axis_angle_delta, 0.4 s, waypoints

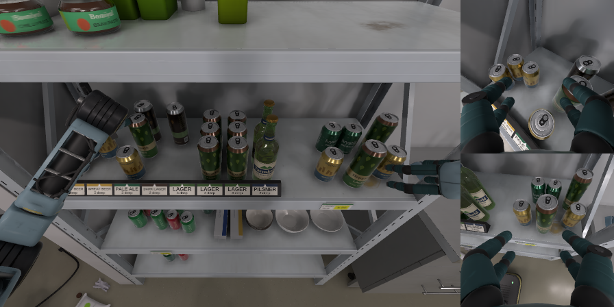R 417 -403 208, 70 9 -71, 14 -99 0, 75, tips 19 -46 131, 19 46 131, -19 46 131, -19 -45 131. L 602 358 205, 62 52 -59, 64 -77 0, 77, tips 19 47 131, 19 -46 131, -19 -46 131, -19 46 131. Base. Head 0 45. Camera 134 0 556, 71 0 -71, 0 -100 0

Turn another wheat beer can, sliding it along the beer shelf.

right position: 0.0 0.0 0.0; rotation: 0.85 0.19 0.49 0.1; index: 0.0 -0.1 0.0; middle: 0.0 0.0 0.0; ring: 0.0 0.0 0.0
left position: 5.6 4.2 0.0; rotation: 0.05 -0.04 1.00 25.2; gripper: 7.7; index: 0.0 -0.1 0.0; middle: 0.0 -0.1 0.0; ring: 0.0 0.0 0.0
base: 0.0 0.0 0.0
head: 0.1 0.0
